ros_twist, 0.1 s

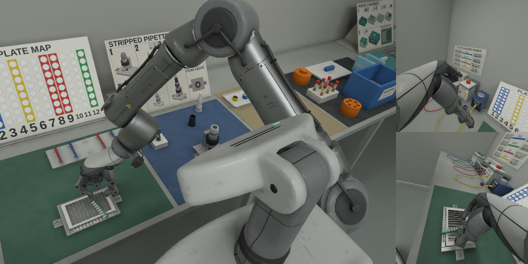R 477 127 74, -17 11 -98, 41 91 3, 14, tips 16 29 122, 18 72 124, 7 47 81, -11 43 72. L 476 393 390, 77 -13 -62, -40 -86 -31, 104, tips 9 10 133, 25 -112 135, 6 -113 135, -11 -113 131. Base. Camera -60 221 765, 61 -45 -65, -51 -85 11

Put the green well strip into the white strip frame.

right_twist: {linear: {x: -0.008, y: 0.018, z: -0.007}, angular: {x: 0.02, y: -0.10, z: 0.68}}
right_gripper: {position: 0.013}
right_thumb: {thumb_x: 0.000, thumb_y: 0.000, thumb_z: 0.000}
right_index: {index_x: 0.000, index_y: 0.000, index_z: 0.000}
right_middle: {middle_x: 0.000, middle_y: 0.000, middle_z: 0.000}
right_ring: {ring_x: 0.000, ring_y: 0.000, ring_z: 0.000}
left_twist: {linear: {x: 0.000, y: 0.000, z: 0.000}, angular: {x: 0.00, y: 0.00, z: 0.00}}
left_gripper: {position: 0.104}
left_thumb: {thumb_x: 0.000, thumb_y: 0.000, thumb_z: 0.000}
left_index: {index_x: 0.000, index_y: 0.000, index_z: 0.000}
left_middle: {middle_x: 0.000, middle_y: 0.000, middle_z: 0.000}
left_ring: {ring_x: 0.000, ring_y: 0.000, ring_z: 0.000}
cmd_vel: {linear: {x: 0.000, y: 0.000}, angular: {z: 0.00}}
